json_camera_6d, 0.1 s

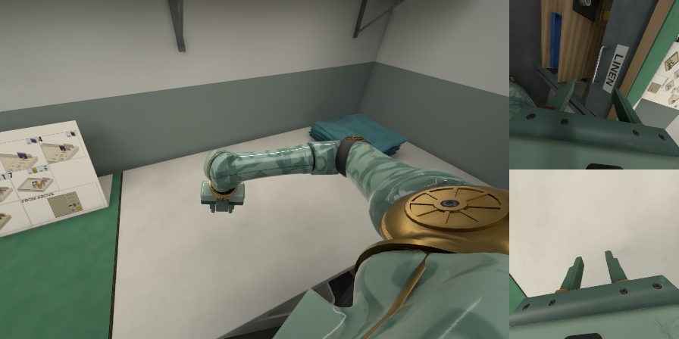R -99 118 620, -16 57 80, 99 6 15, 40. L -449 585 224, -31 8 95, -29 -96 -2, 70. Base. Head -45 40. Camera 1366, 0 -77 -64
{"right": {"position": [-0.099, 0.118, 0.620], "rotation": [-0.042, -0.816, 0.576, 0.987, 0.057, 0.153], "gripper": 0.040}, "left": {"position": [-0.449, 0.585, 0.224], "rotation": [-0.903, 0.284, -0.321, -0.295, -0.955, -0.016], "gripper": 0.070}, "base": [0.000, 0.000, 0.000], "head": [-0.784, 0.699]}

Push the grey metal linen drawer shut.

{"done": true}
